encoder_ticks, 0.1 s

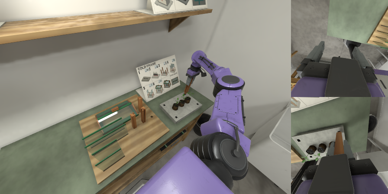R joints 107 74 60 42 -46 -101 2, 434 -730 165, 1 0 -100, -9 -100 0, 27. L joints 170 79 37 103 -12 -148 82, 400 441 380, 0 0 -100, 0 -100 0, 94. Torso joints 827. Base. Head -37 46. Camera 115 -48 685, 56 -42 -72, -60 -80 0
3267,2895,2732,2529,1528,896,2076,27,3978,2946,2474,3224,1917,361,2982,94,827,0,0,2048,1628,2570

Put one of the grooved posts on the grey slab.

3264,2895,2732,2531,1528,901,2070,0,3978,2947,2474,3224,1917,361,2982,94,827,0,0,2048,1629,2570
